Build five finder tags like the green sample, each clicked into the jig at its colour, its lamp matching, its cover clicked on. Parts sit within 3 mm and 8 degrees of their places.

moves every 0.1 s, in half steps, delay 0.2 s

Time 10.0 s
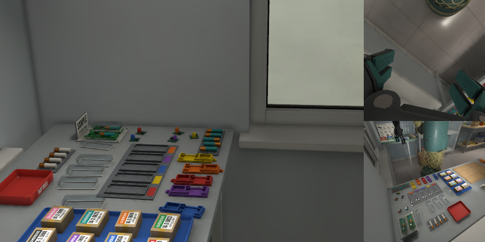C521 R632595575500600500403500475112e715470520

hold
B501500503
B503500510
B505500519
B508500529
R497500500 B510500539
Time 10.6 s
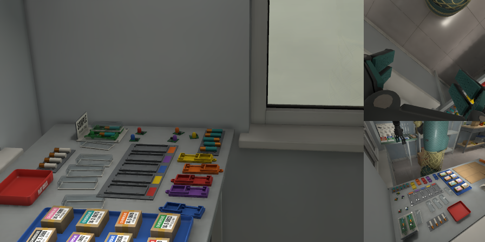C521 R627595575500600500404500473112e712470524

B512501548
R496500498 B515501555
B517501561
B518501567
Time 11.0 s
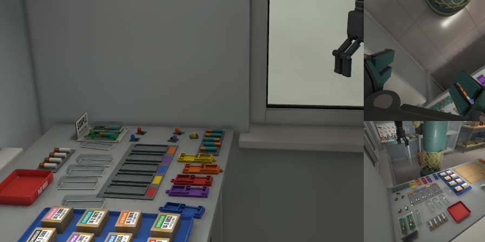C521 R603595576500600500409500459112e694470537

B520501573
R497500500 B521501576
B521502579
R499500499 B522502580
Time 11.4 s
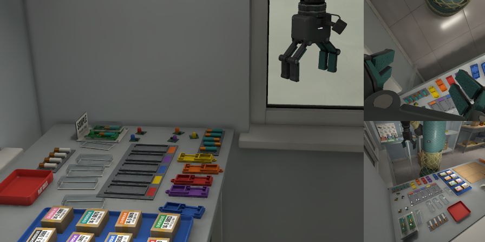C521 R561595569500600500421500438112e664470552

B522502579
B521502577
B521502575
B520501571
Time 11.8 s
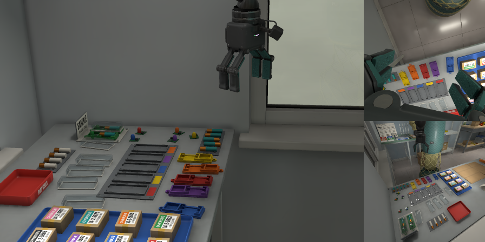C521 R528595555500600500436500423112e627470560

B518501566
B516501562
B514501554
B513501546
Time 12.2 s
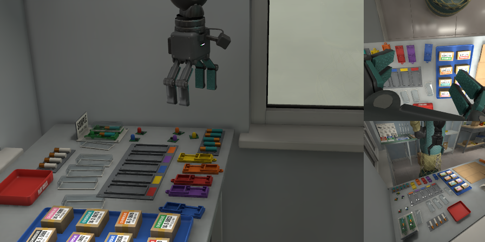C521 R497595532500600500455500411112e596470560

B510501536
R503498503 B508501528
R504498502 B505501518
B502500509
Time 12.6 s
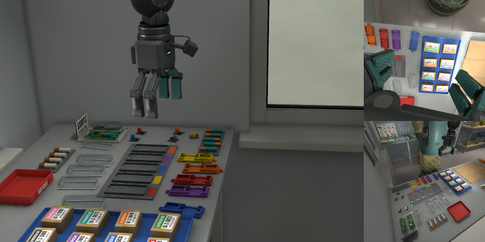C521 R485595521500600500464500407112e578470558

R503500500
hold
hold
R501518504500500500460
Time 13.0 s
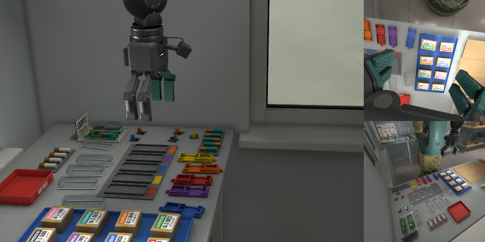C521 R484595519500600500466500406112e576470557

R506538510500500500460
R511564522500498500460
R515586529500498500460e469524517
R519596534500498500465e465530521
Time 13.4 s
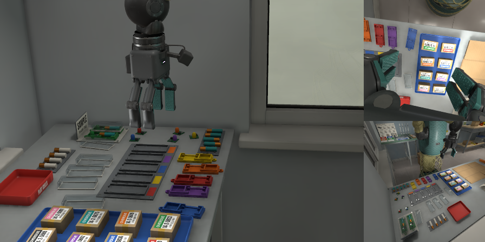C521 R486606523500600500466500406073e573472558

R519596537e464530516
R519596537501496501500e462532512
R521596535e458534510
R521596535500498500500
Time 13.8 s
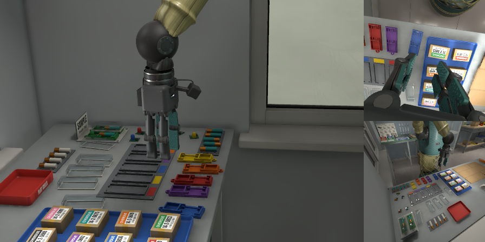C521 R489625530500600500468500405045e564479562

R518598532500498500500
R513592523
R509582516501498501500e447538491
R504558507e461530492
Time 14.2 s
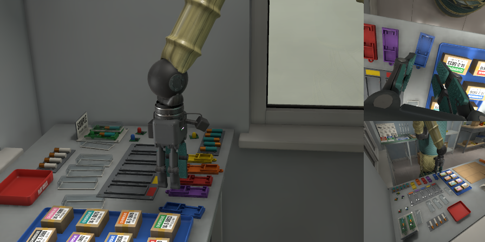C521 R493648537500600500470500405045e553488563

R501532501e476516492
R501512499e489504494
Re496500496
hold
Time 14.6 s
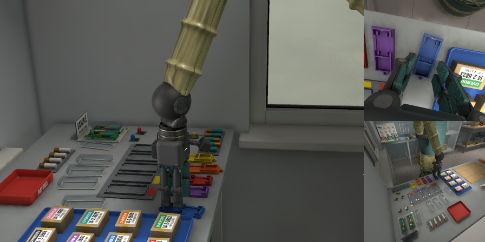C521 R494655537500600500470500405045e547492562

hold
R500504500
R500510500
R500516500
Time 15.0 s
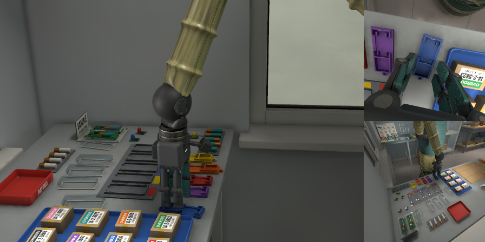C521 R494655537500600500470500405045e547492561

R500518500
R499514499
R499510499
hold
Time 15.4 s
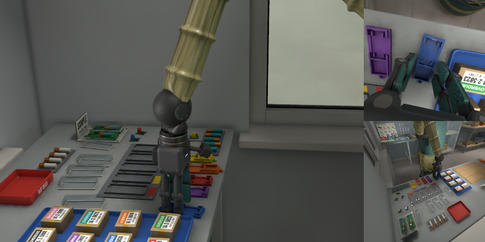C521 R494659537500600500470500405045e544494560

R500502500500502500477
hold
hold
hold
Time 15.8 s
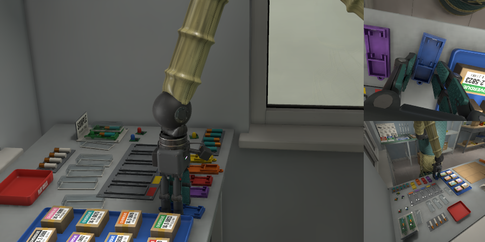C521 R494660538500600500469500405036e543495560

R500496500
R500482500
R500462500
R500438503
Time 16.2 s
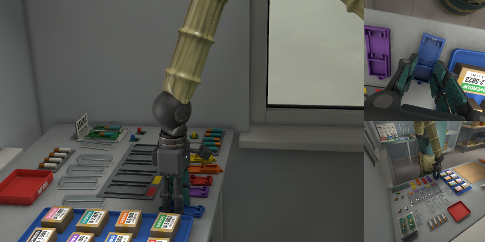C521 R493658538500600500469500405035e544494560

R497426508499498499500
R484440533e555490550
R468466560500496500500e540514560
R452488588500494500500e527536570
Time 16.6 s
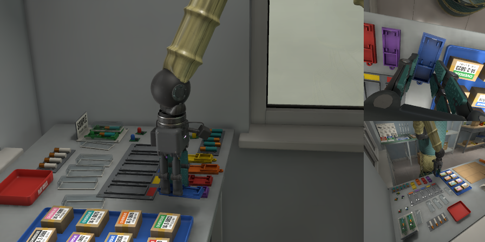C521 R491644542500600500470500404035e556488566

R444498606500494500500e520546571
R444500612500494500500e516550566
R444500612501492501500e511550557
R441500611501492501500e506550548
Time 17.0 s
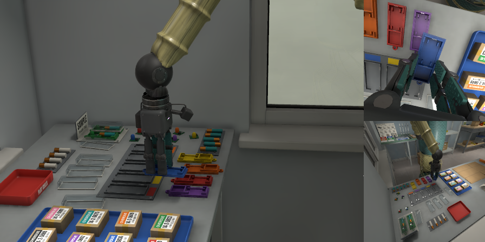C521 R481643562500600499475499403035e561498582

R443500610501494501500e500552543
R444508606501494501500e494554538
R449518596501494501500e487554530
R463538570e478552520
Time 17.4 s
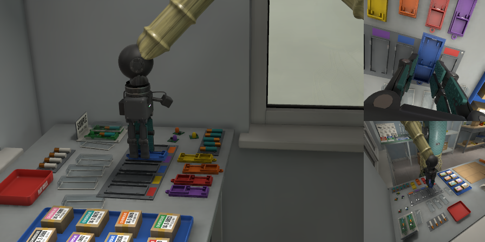C521 R467644589500600499481499402035e561510593

R478554541504498502500e475546511
R491548516504498502500e480532505
R496532501501498501500e487518501
R499514496
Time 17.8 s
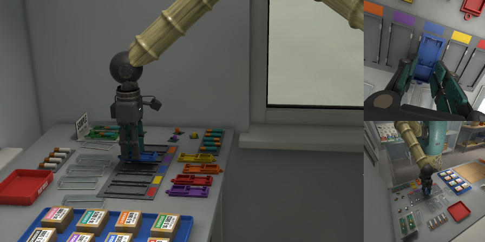C521 R463654598500600500482500402035e557520596

R500504497
hold
hold
R501500499
R503504500500502500500
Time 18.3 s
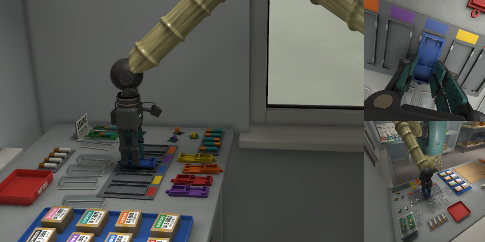C521 R463655598500600500483500402035e556521596

R503508500
R501510499
R499510499
R499508499
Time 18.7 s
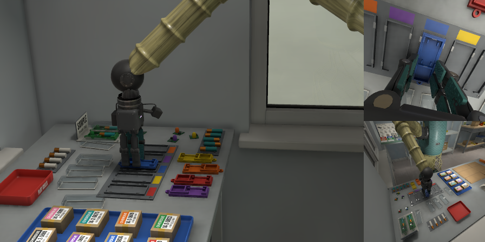C521 R464657598500600500482500402035e556522596

R499508499
R501510499
R501510499
R501514499
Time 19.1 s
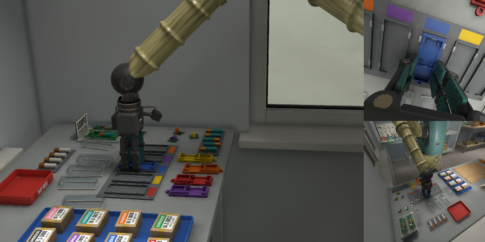C521 R463659598500600500482500402035e555523596

R500518500
R501522499
R501526499
R501530499
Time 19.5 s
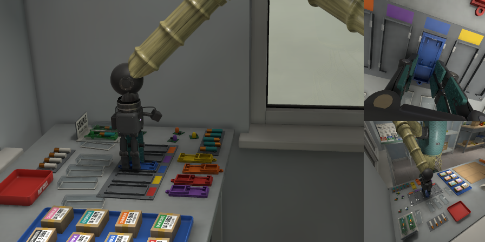C521 R464659598500600500482500402036e554523596

R499502501500500500500
R500502500
hold
hold
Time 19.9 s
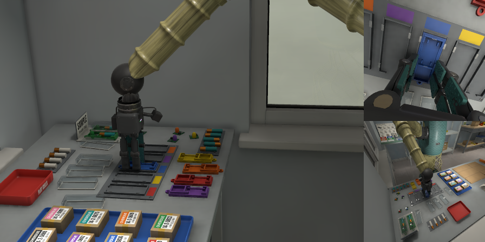C521 R464659598500600500482500402035e554522596

hold
hold
R500500500
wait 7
R500500500500500500510
hold
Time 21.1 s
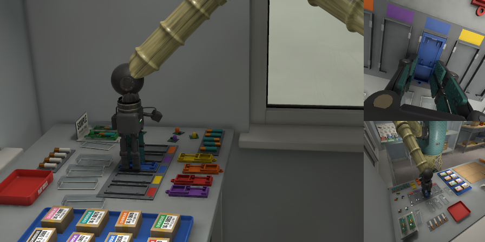C521 R464659598500600500482500402035e554522596

hold
hold
hold
R500488497
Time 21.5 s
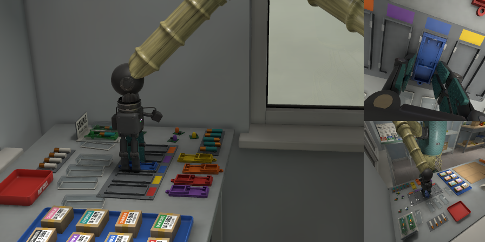C521 R464659598500600500482500402046e554523596

R500474497
R513464502
R532460509
R563470516
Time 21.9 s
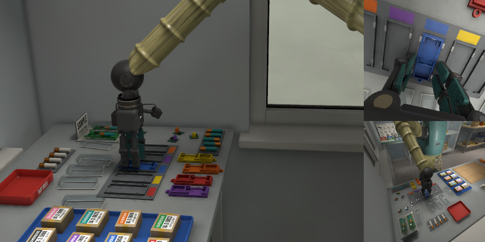C521 R465653598500600500482500402046e557519596

R591486524e576468528
R609496526e587474535
R617498529e593474532
R614504529e588480529
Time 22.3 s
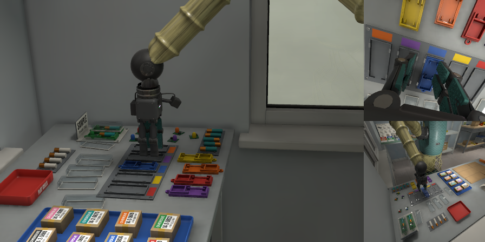C521 R486651603499600500482500402046e572512601

R610514528e579488526
R587522522e557496519
R559524515e532504512
R531518507
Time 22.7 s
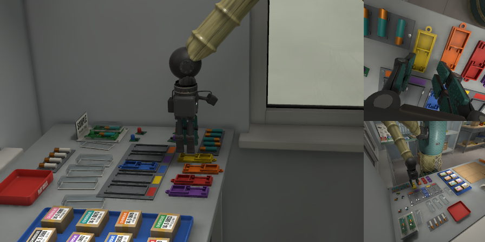C521 R505653608499600500482499402046e590509607

hold
hold
hold
hold
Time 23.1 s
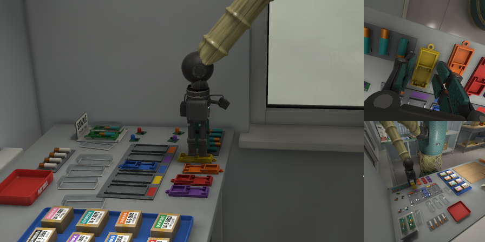C521 R509656609500600500482500402046e592510608

R500500500
hold
R500504497
R500510497
R500514497
R500516497
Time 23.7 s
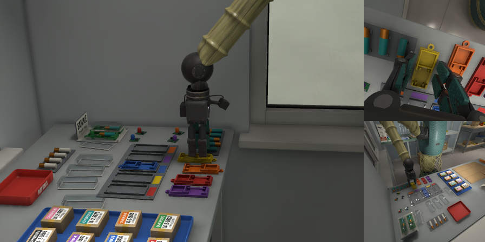C521 R509657609500600500482500402046e591510608

R500512497
R499508499
hold
R501500499500498500476
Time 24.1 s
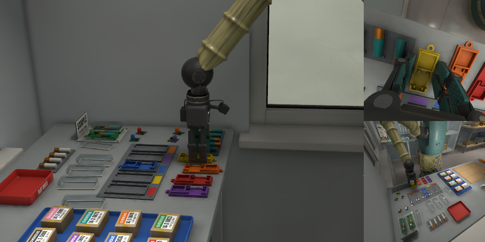C521 R509660609500600500482500402046e589511608

hold
hold
hold
R500496500
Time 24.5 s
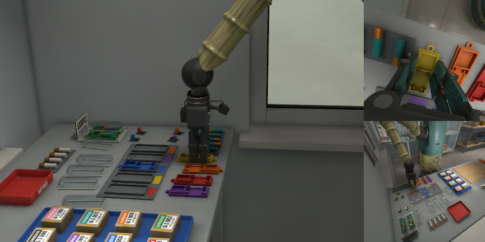C521 R510660609500600500483500401035e589511608

R500480500
R499464499500502500500e519484497
R496446496500510500500e522474491
R488444492500522500500e509468484
R475460484501544499500e476466470
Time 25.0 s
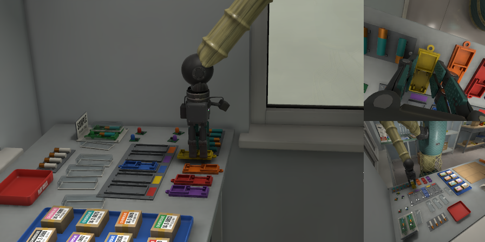C521 R509655609500600500481499402035e592508607

R463484477500566497500
R452496473500584500500
R449500470499592501500
R451500469500594500500e419476436
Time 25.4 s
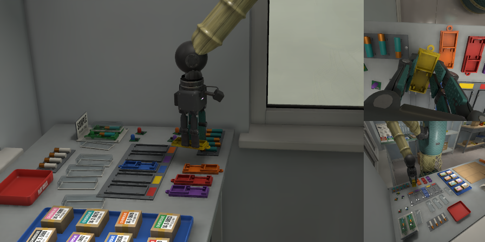C521 R503648605500600500445500417035e582500598

R451498472500594500500e422480433
R449500470500596500500e422482427
R448498469501596501500e424486426
R451498469501594501500
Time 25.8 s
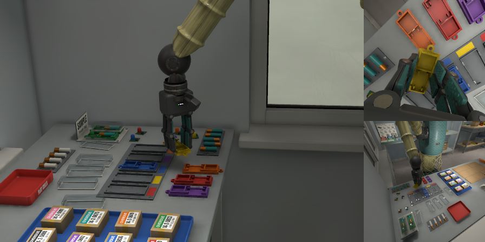C521 R492648599500600500403500474035e564496583

R451500469500594500500
R451500472500594500500
R451500472500594500500e435502424
R452498470500594500500e442506426
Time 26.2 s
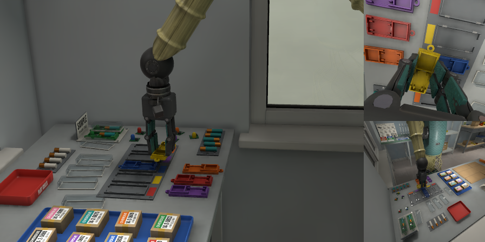C521 R481648592501600500411501545035e547494565

R449500470501594501500e442510423
R449502470501594501500e441514419
R451506472500592500500e444520422
R462522475500576500500e448530439
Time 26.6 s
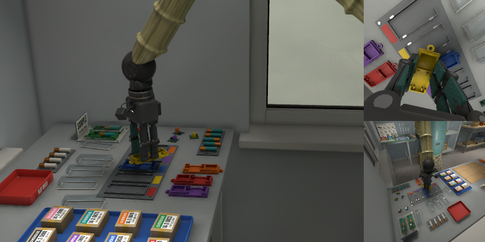C521 R468648585500600500472500596035e534497548

R471536480500556500500e456534459
R484534491500532500500
R493524495500514500500
R499512499
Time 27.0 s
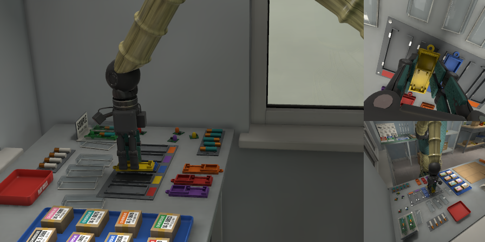C521 R462653581501600500514500599035e525503538

hold
hold
hold
hold
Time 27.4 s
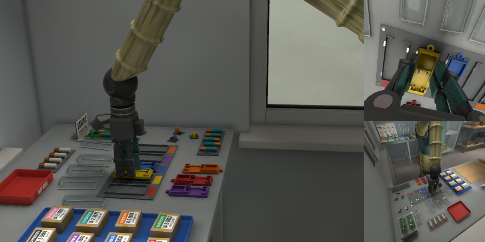C521 R461656581501600500518500598035e524505538

hold
R500504500501500501500
R500508500
R501510499
R500510500
R500510500
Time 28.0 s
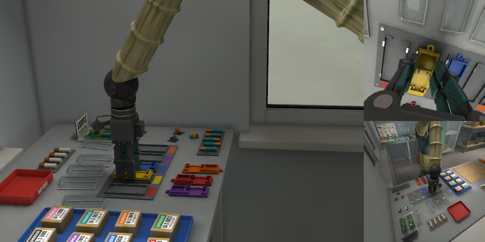C521 R461657581500600500518500598035e523505538

R500510500
R500510500
R501514499
R501520499
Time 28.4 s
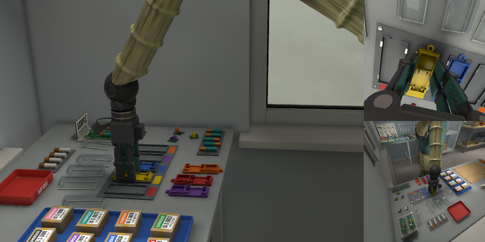C521 R461658581500600500518500598035e523506538

R501524499
R500526500
R500530500
R499502501
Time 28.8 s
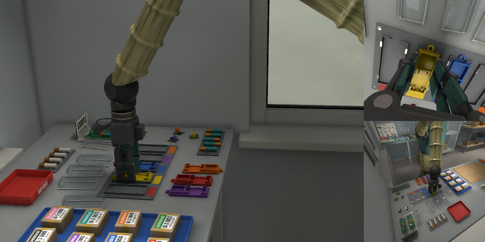C521 R461659581500600501518500598035e522507538

R500502500
hold
hold
hold
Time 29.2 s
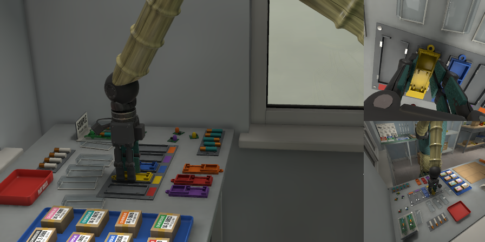C521 R461659581500600500518500598035e523506538

hold
R500500500
hold
hold
hold
R500500500500500500510
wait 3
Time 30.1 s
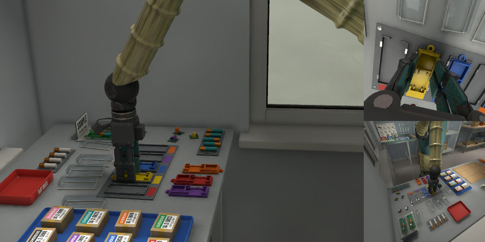C521 R461659581500600500518500598045e523506538

R500498500
R501488499
R501476499
R513466496
R530462495
